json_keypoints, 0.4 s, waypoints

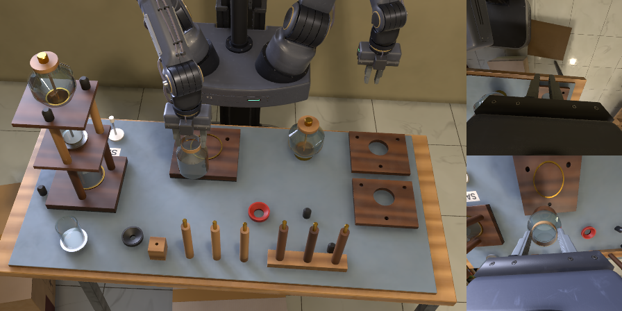R 465 -91 192, 1 0 -100, 0 100 0, 53. L 170 400 157, 0 0 -100, 0 100 0, 18. Base. Camera 1317 86 1280, -60 -5 -80, -7 100 0
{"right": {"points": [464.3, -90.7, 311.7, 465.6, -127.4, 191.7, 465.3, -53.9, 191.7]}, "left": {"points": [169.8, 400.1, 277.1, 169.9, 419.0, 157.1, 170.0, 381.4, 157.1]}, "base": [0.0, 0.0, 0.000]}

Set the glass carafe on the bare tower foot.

{"right": {"points": [386.8, -70.9, 300.1, 387.4, -102.5, 180.1, 387.2, -38.9, 180.1]}, "left": {"points": [169.8, 400.0, 277.1, 170.0, 419.0, 157.1, 170.1, 381.3, 157.1]}, "base": [-0.2, -0.2, 0.000]}
